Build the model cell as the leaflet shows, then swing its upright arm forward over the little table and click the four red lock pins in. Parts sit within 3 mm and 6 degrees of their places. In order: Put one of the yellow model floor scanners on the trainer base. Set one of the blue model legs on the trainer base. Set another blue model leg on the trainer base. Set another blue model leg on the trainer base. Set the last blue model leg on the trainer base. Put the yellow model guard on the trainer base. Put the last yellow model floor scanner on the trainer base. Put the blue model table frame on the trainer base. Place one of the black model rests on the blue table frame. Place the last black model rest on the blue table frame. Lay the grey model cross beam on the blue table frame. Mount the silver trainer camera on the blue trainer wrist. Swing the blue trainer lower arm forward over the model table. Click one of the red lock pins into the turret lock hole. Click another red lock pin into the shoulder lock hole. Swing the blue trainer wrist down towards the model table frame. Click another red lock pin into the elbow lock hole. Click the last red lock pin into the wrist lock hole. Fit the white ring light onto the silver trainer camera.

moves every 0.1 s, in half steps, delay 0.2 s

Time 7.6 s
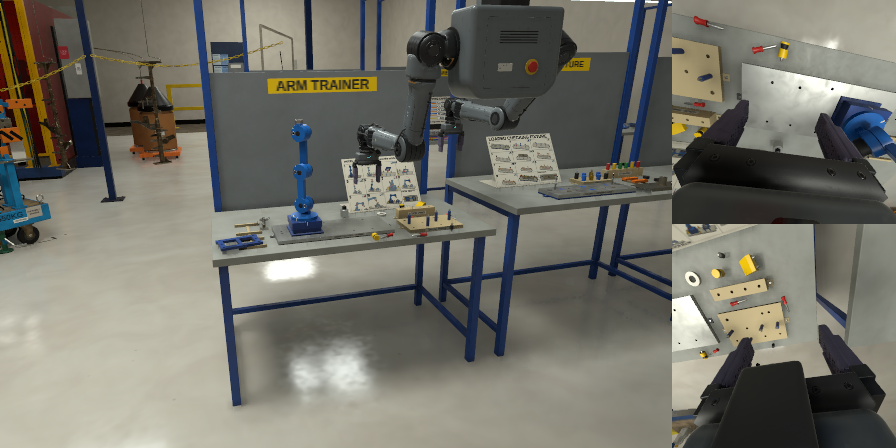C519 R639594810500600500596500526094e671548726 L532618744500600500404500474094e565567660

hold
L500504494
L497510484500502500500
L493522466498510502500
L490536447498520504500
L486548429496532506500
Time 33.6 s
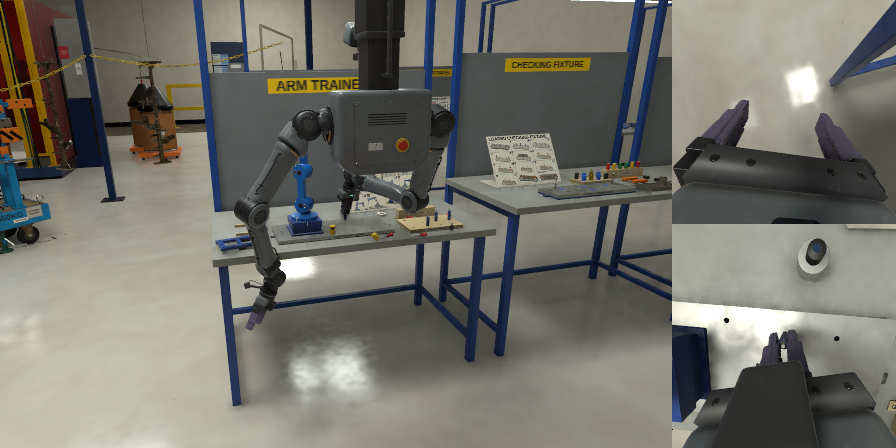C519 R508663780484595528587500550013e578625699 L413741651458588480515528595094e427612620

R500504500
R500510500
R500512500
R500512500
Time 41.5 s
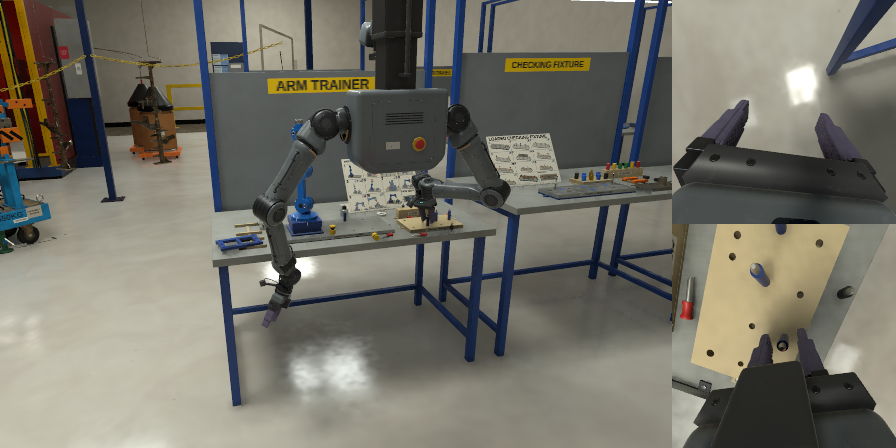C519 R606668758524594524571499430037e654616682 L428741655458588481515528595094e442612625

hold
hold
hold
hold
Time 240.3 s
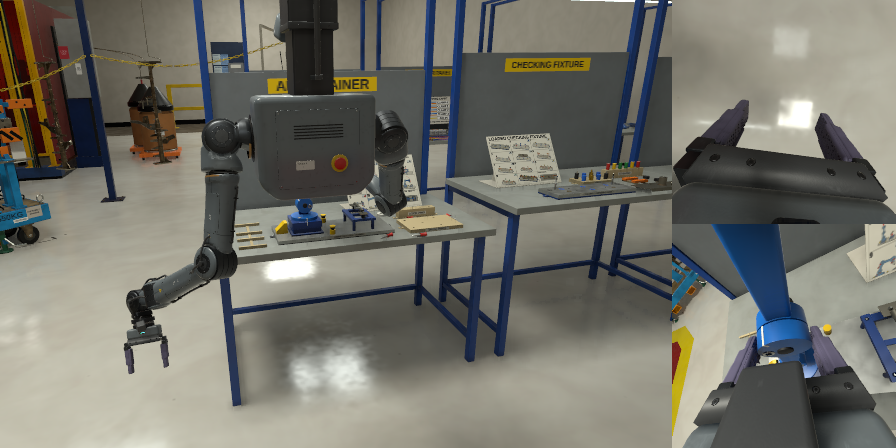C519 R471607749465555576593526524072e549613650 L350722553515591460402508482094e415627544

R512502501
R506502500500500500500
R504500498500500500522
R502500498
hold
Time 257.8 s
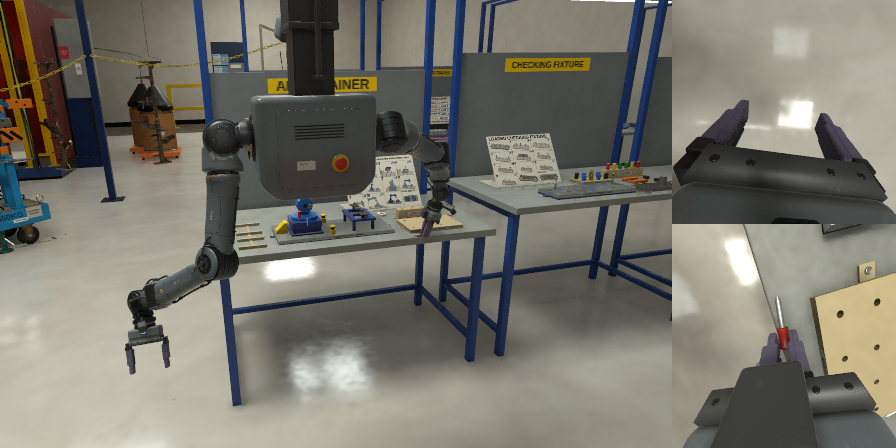C519 R597677735476596516483479596016e590575662 L351722553515591460402508482094e415627544

R485454507506506498500
R469440515513512493500
R453438520521520490500e565480435
R438446525529524490500e549492440
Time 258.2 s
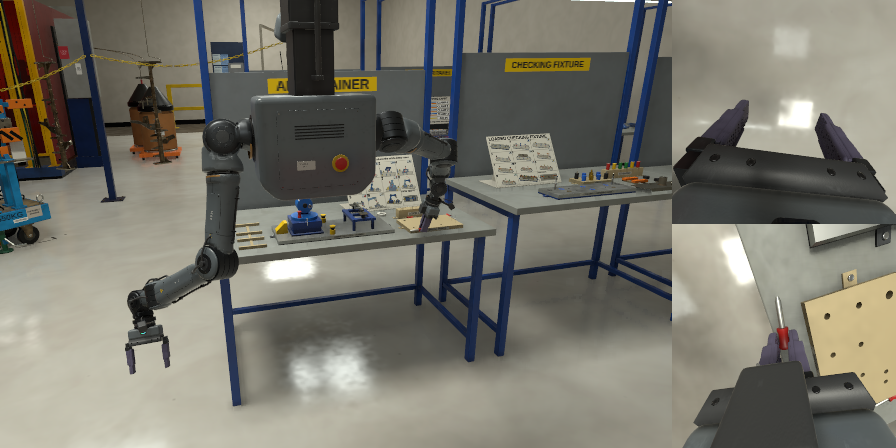C519 R593667737480595522487475596016e600569654 L351722553515591460402508482094e415627544

R426450528535528489500
R416450527544530493500
R408450523548530496500
R403454520548528502500
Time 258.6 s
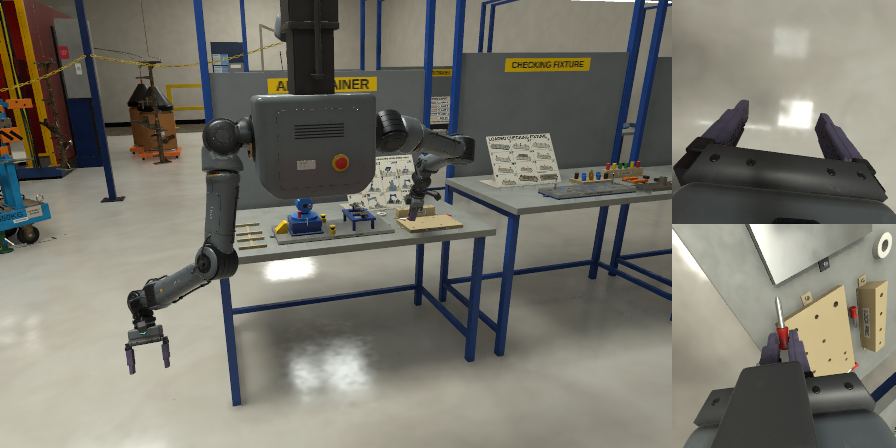C519 R578656742494587549503451587016e609567644 L351722553515591460402508482094e415627544

R399458516549526508500
R396462510545522512500
R396466502537518517500
R396472498530514520500
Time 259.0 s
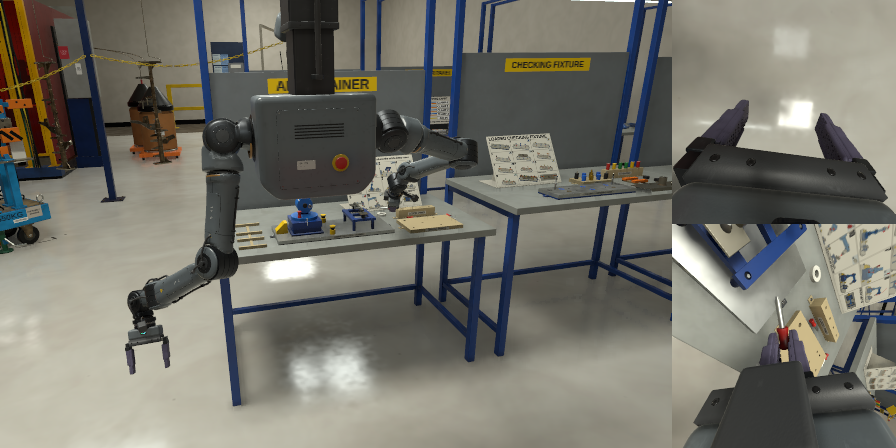C519 R556646746503565576522425563016e608572642 L351722553515591460402508482094e415627544

R393478497520512520500
R391482493510512521500e454548528
R391486489500514520500
R394492482489520517500
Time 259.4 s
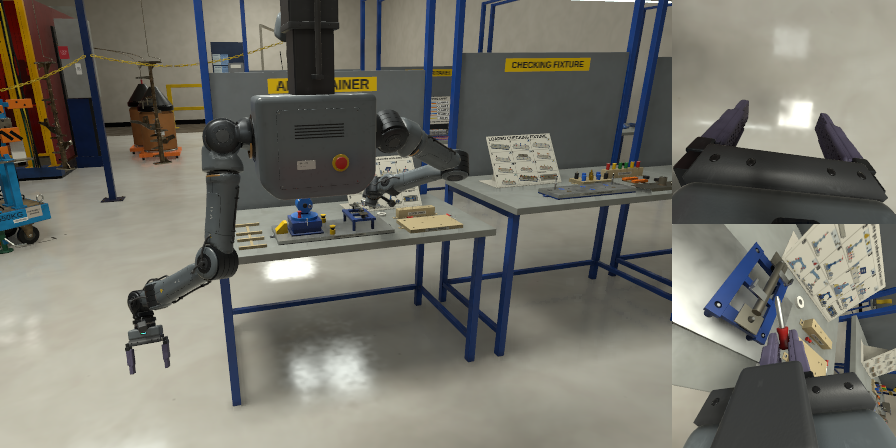C519 R533640744502553585541422547016e600583646 L351722553515591460402508482094e415627544

R398496478483526511500
R400500474478532506500
R401504470476540502500
R403506466478546498500
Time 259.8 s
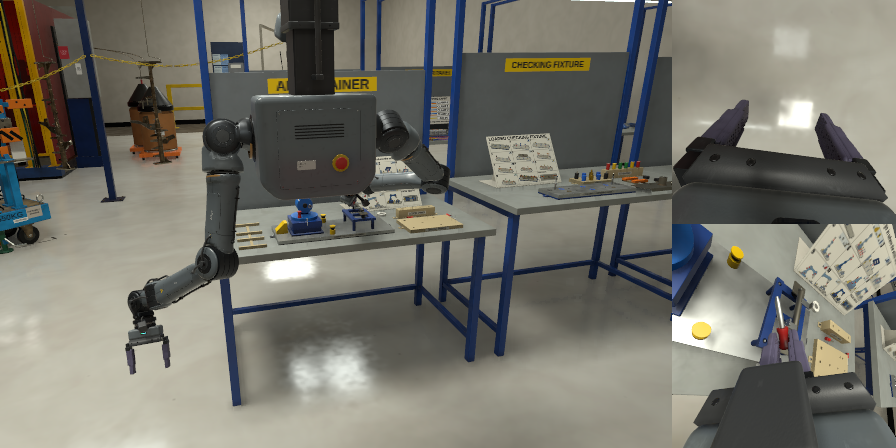C519 R510639739513563577557432546016e581598651 L351722553515591460402508482094e415627544

R403508462481548491500
R404510459485548487500
R411512463489546485500
R416514473491540487500
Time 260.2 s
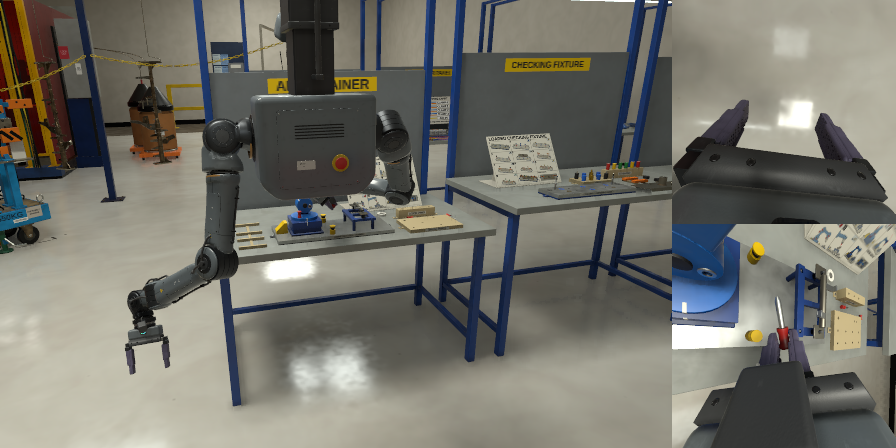C519 R492641732536571560568435535016e557605658 L351722553515591460402508482094e415627544

R430514483495528488500
R456510498499514492500
R478506506500506498500
R494502504
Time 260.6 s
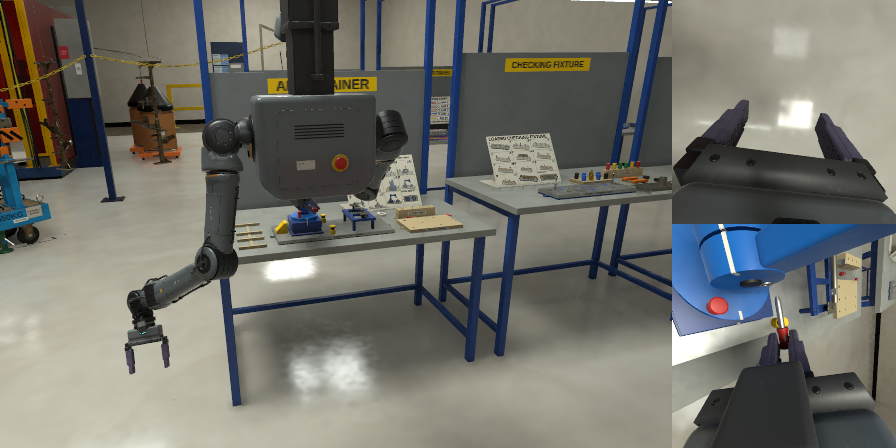C519 R475644727557569544568430521016e527601662 L351722553515591460402508482094e415627544

hold
hold
hold
R500502500498498498500
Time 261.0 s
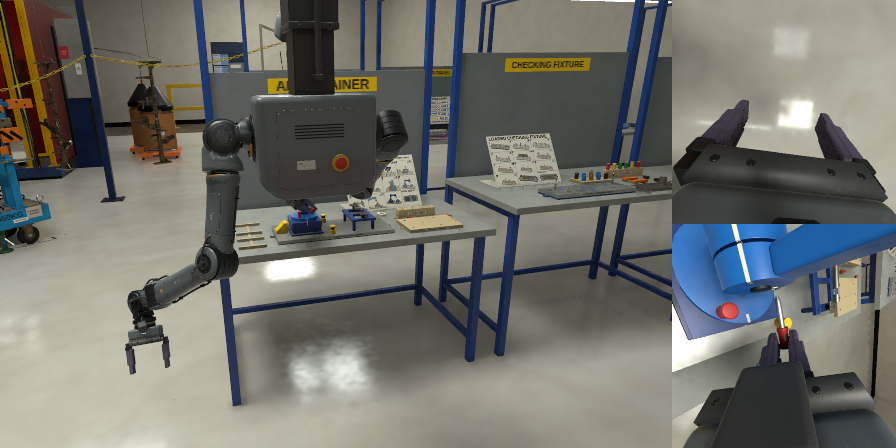C519 R473644727558569543569430520016e522600662 L351722553515591460402508482094e415627544

R498502502496496498500
R496500506
R495500514
R494500521
R494498525
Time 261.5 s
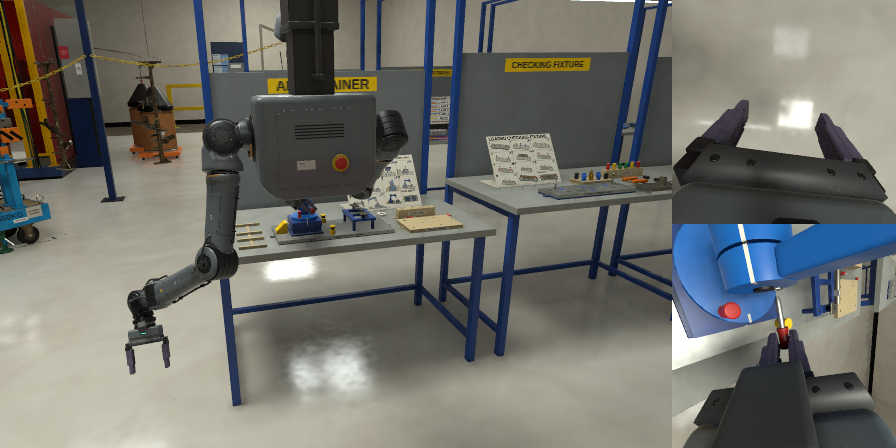C519 R473645728558570543568430522016e521599662 L351722553515591460402508482094e415627544

R492496527
R494496527
R494496525502498502500
R492496529
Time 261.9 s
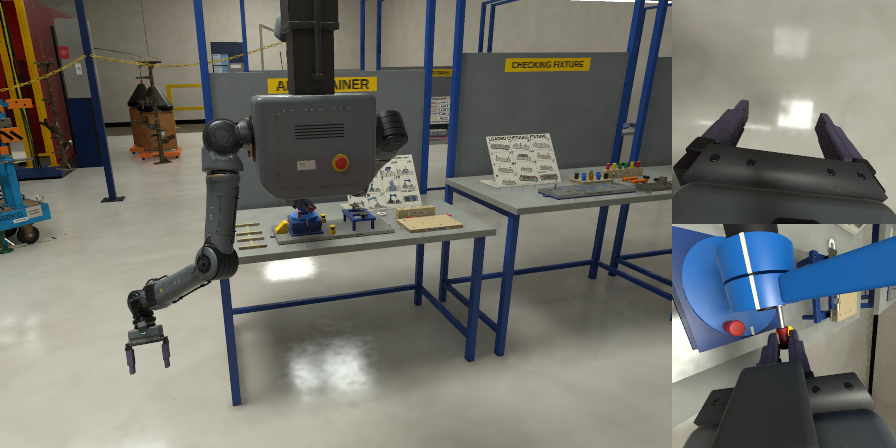C519 R472644733558569543568430522016e516596663 L351722553515591460402508482094e415627544

R492494529
R492494531
R496492520
R499494512
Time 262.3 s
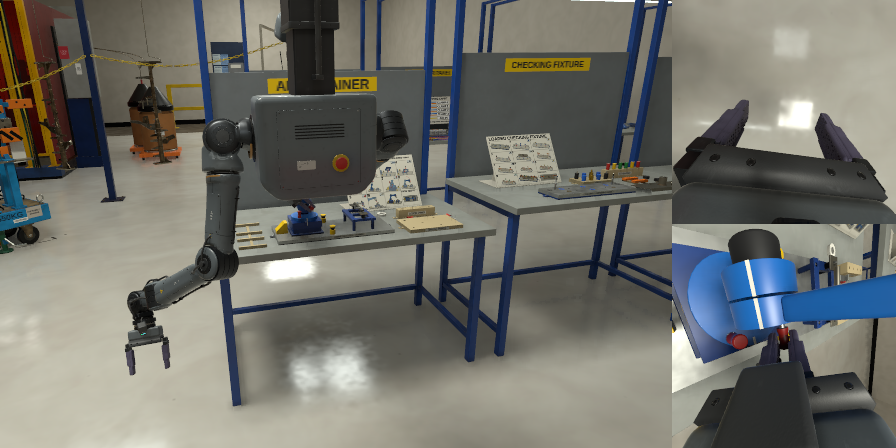C519 R471644737558570543568430523016e514594664 L351722552515590460402508482094e415627544

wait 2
R499492510504500500500
hold
R499492510504500502500
hold
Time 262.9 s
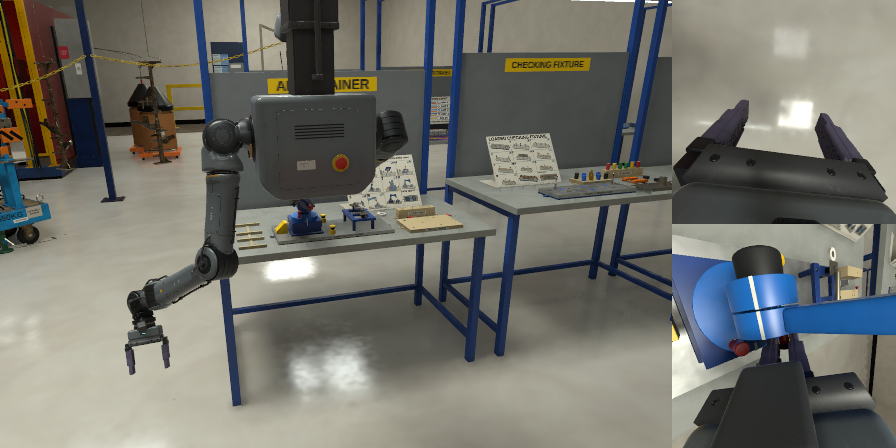C519 R470644739557570543568430523016e512593664 L351722552515590460402508482094e415627544

hold
R500494506
R500496504502500500500
R502498500500500500500
